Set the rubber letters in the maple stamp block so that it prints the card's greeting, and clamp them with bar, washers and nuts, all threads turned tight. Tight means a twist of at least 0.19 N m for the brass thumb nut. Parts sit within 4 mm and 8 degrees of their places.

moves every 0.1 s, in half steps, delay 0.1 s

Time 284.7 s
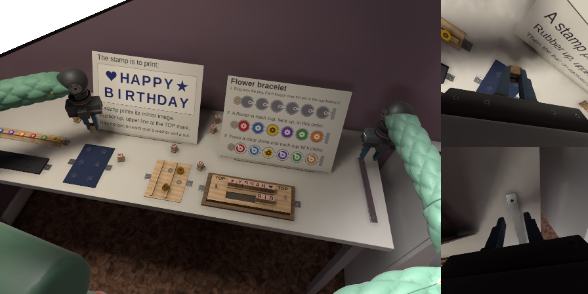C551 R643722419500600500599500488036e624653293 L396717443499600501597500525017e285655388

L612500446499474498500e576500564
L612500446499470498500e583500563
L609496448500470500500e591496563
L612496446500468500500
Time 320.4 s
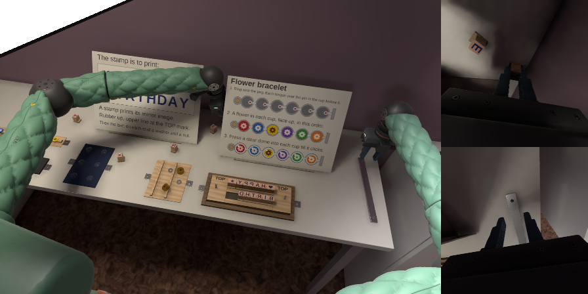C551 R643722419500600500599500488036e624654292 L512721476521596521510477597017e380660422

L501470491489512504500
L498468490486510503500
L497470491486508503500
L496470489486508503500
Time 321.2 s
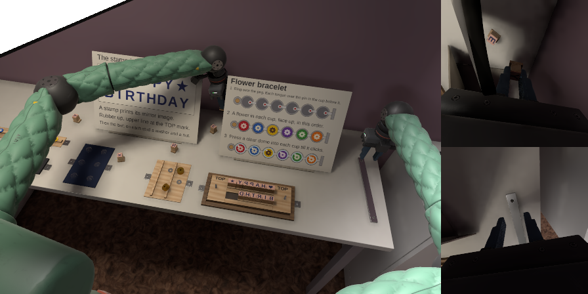C551 R643722419500600500599500488036e624654292 L512710472519598498524497597017e384657422

L495468487489504500500
L494468489492502501500
L494466489492502503500
L494466489493502505500
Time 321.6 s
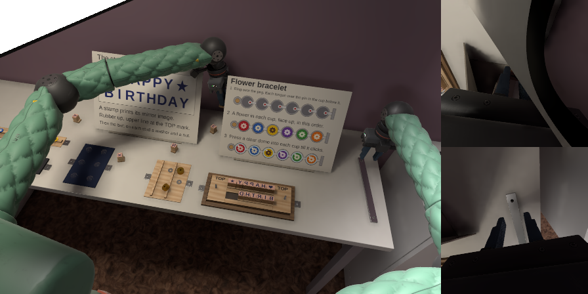C551 R643722419500600500599500488036e624654292 L511703469518598491527505596017e385655422

L492466490493500505500
L490466491495498504500
L488464491
L487464488498500501500
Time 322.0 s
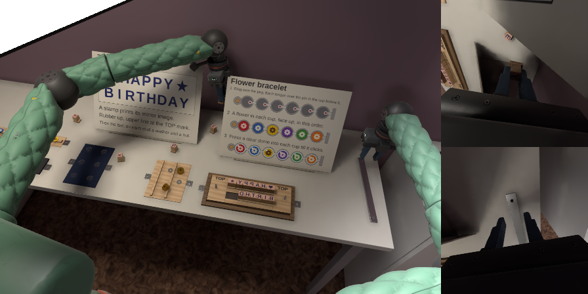C551 R643722419500600500599500488036e624654292 L510695467515598487526509596017e386652422

L484464480
L483468472500500500500e497486499
L482470462502498499500
L481476454
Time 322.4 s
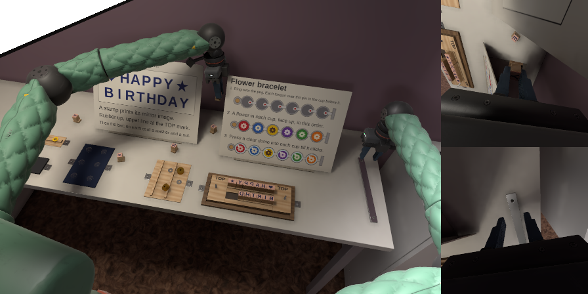C551 R643722419500600500599500488036e624654292 L507690462515598488525508596017e380647422

L479486444500498500500
L480492433502498499500
L481498420504496499500
L485504406504494499500
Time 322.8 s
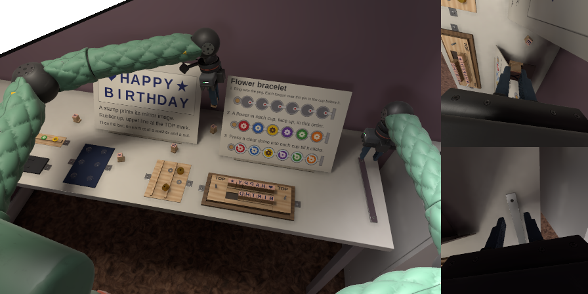C551 R643722419500600500599500488036e624654292 L502688445516598490523506597017e372646422

L491508395504494499500
L498510390504496499500
L506512389504496499500
L516514392504496499500
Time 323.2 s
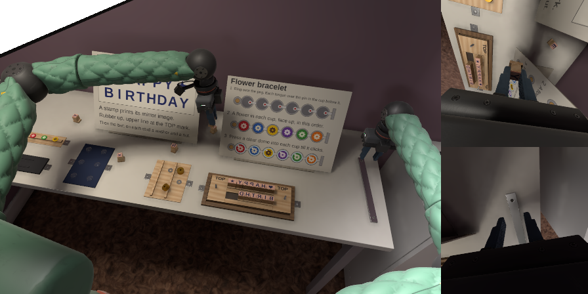C551 R643722418500600500599500488036e624654292 L503691422517598495519502598017e367646421

L523520394504496499500e535502502
L529524394e548500502
L534530394e558510502
L536536402500500500500
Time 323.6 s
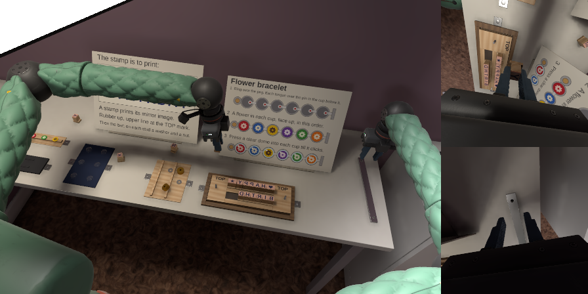C551 R643722419500600500599500488036e624654293 L510698399517598497518500598017e374645421

L539550407
L538560418
L529568440
L519572463
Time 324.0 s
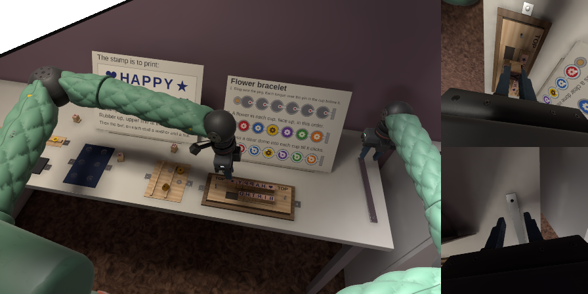C551 R643722419500600500599500488036e624654293 L517710385517598497518500598017e386651422

L508566482
L501558491
L497538499
L497524499
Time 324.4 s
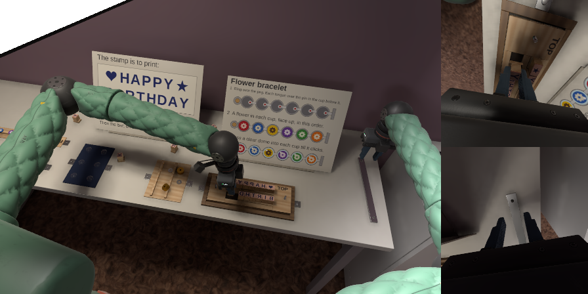C551 R643722419500600500599500488036e624654293 L518724383517598496518500598017e389659422

L497510499
L497502499
hold
hold
L494500500
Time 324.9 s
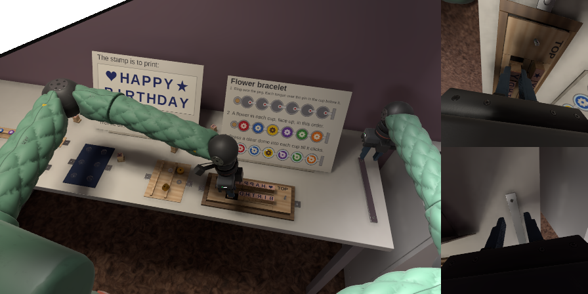C551 R643722419500600500599500488036e624654293 L519725383517598497518500598017e389660422

L489506500
L491510499
L496508499
L496506499
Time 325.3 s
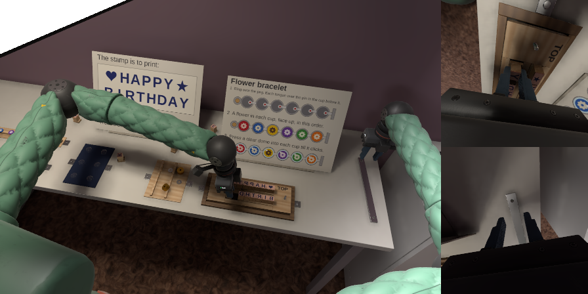C551 R643722419500600500599500488036e624654293 L517727383517598497518500598017e387661422

L495504498
hold
hold
hold
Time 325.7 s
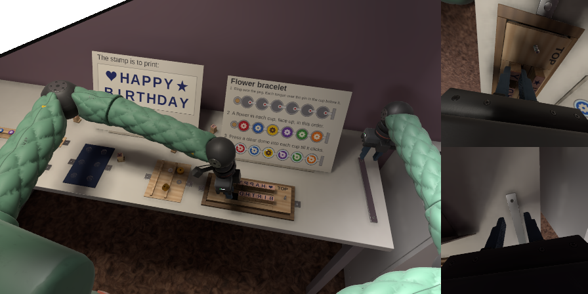C551 R643722419500600500599500488036e624654293 L517728383518598497518500598017e387662422

L497498499500500500519
hold
hold
hold
L497488499
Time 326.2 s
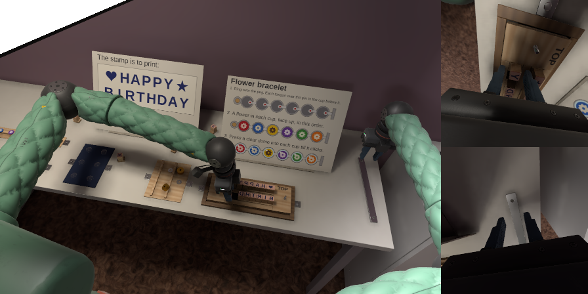C551 R643722419500600500599500488036e624654293 L517728383518598497518500598036e387662422

L497476499
L495466498
L490464497
L473470497500504500500
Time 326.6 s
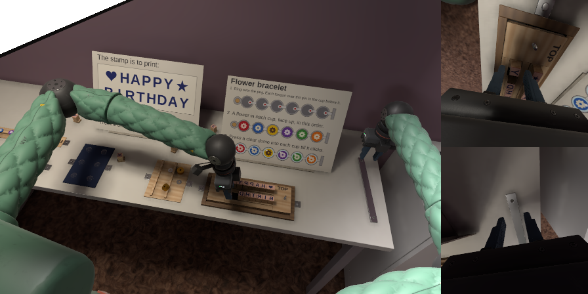C551 R643722419500600500599500488036e624654293 L516723383518598497518500598036e386659422

L449484495502510499500e458490502
L420494497502514499500
L396496502502520499500
L383498506502526499500
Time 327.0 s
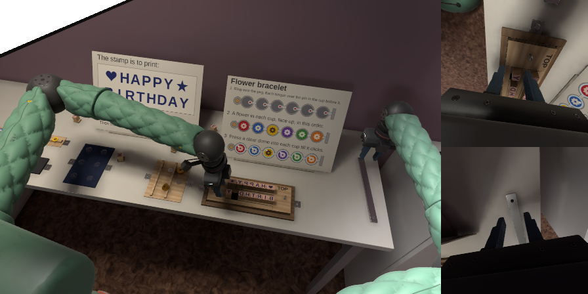C551 R643722419500600500599500488036e624654293 L500720383518598496528499596036e370657422

L377498513502530499500
L377498519503532501500e382504481
Re495504521 L379498523503534501500e380500474
L379498529504536501500e375502467
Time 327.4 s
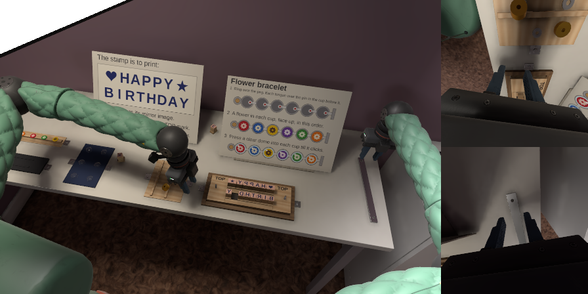C551 R643721419500600500599500488036e624653293 L477720387517598494547497588036e342657418

L380500538504536501500e383508460
L380494546505538502500e384504455
L384496549503538503500e391504452
Re495504521 L386498554505536502500e398504448
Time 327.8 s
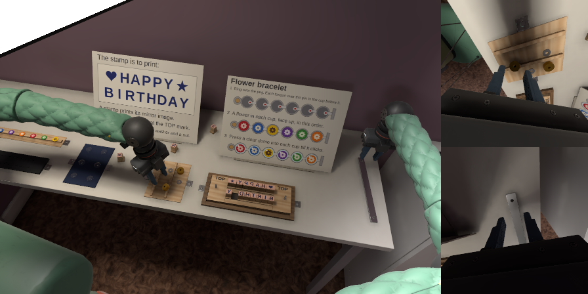C551 R643722419500600500599500488036e624653293 L452720395515599493570494571036e315657408

L387500558505536502500e408506446
L391498563505536502500e419506447
L396494566505536502500e428500449
L397498567505536502500e435504451
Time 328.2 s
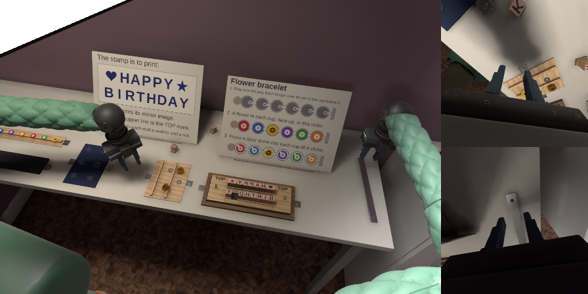C551 R643722419500600500599500488036e624654293 L428720409512599493586493550036e294658395

L397496574505538502500e447500455
L398500576506538504500
L403500578506536504500
L405494584506536504500
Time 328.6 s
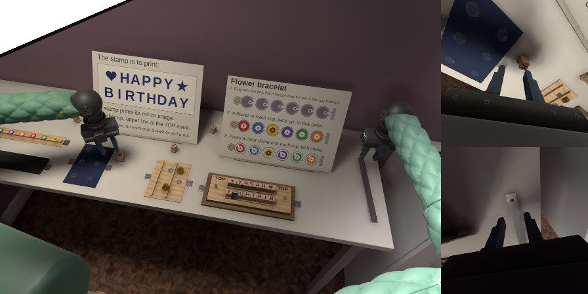C551 R643722418500600500599500488036e624655293 L406720425508599494597493524036e282658384

L404498586506536504500e480502480
L406498587506536504500e486500486
L409498589506536504500e493498492
L413500587506534504500e497504497
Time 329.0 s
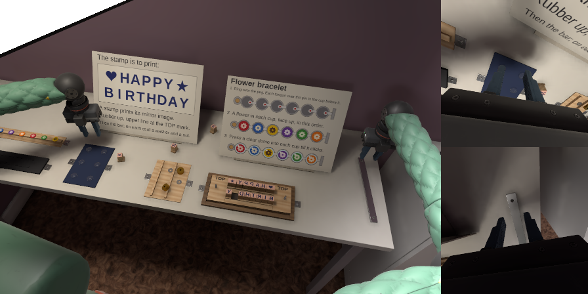C551 R643722419500600500599500488036e624654293 L384720446504600496600496494036e276658379

L414498591508530504500e503504503
L423498586506524504500e507500508
L432498576506520504500e514498514
L447498560503514503500
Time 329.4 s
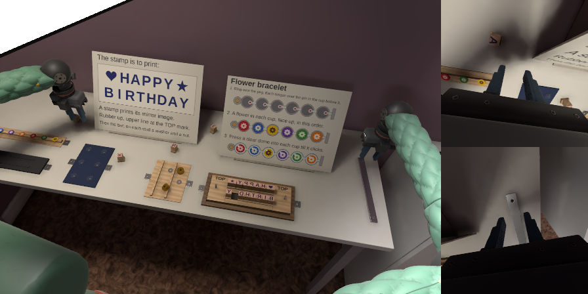C551 R643722419500600500599500488036e624654293 L368720463501600498597499476036e275657378

L466500540503510501500
L484500521503506501500
hold
L498498501
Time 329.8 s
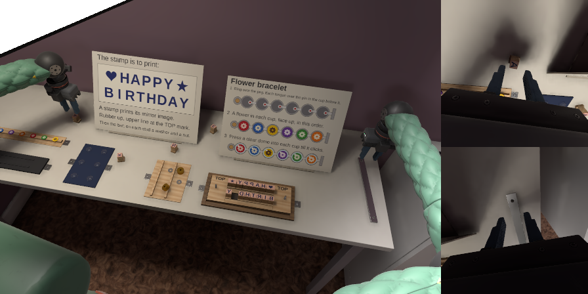C551 R643722419500600500599500488036e624654293 L362721471500600499595500469036e276658378

hold
L499498498
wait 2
L499498496
hold
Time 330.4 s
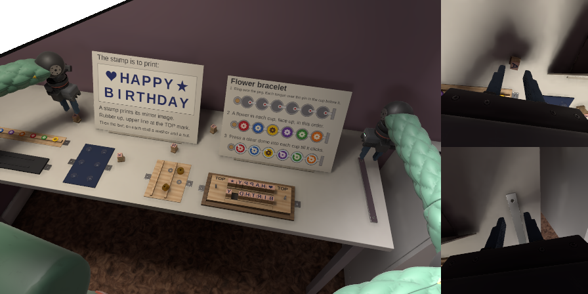C551 R643722419500600500599500488036e624654293 L362721471500600500595500470036e276658378

L499498498
hold
L499498498
L499500498
L499506498
L497516499
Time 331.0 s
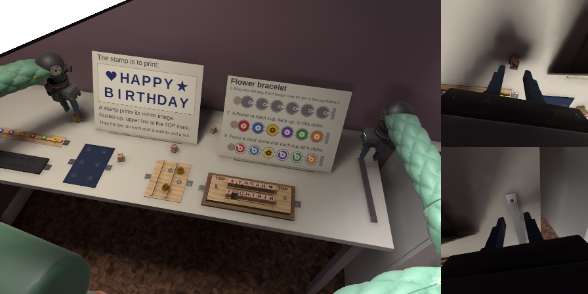C551 R643722419500600500599500488036e624654293 L362722471500600500595500470036e276658378

L497534499
L499544498
L500540500
L498524501
